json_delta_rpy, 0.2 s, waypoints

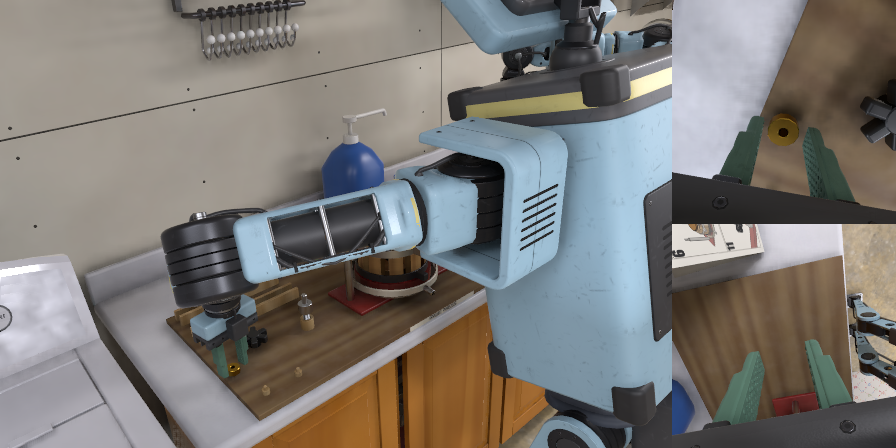R 401 -378 265, -1 1 -100, -100 -2 1, 38. L 396 459 36, 1 1 -100, 18 -98 -1, 36. Base. Camera -395 777 679, 73 -54 -42, -62 -78 -8

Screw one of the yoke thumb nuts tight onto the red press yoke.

{"right": {"position": {"x": -0.5, "y": 0.2, "z": 0.0}, "rotation": {"roll": -0.1, "pitch": -0.1, "yaw": -0.1}}, "left": {"position": {"x": -0.1, "y": 0.1, "z": -10.0}, "rotation": {"roll": 0.1, "pitch": 0.0, "yaw": 0.0}}, "base": {"forward": 0.7, "left": 0.3, "turn_left": 0.0}}
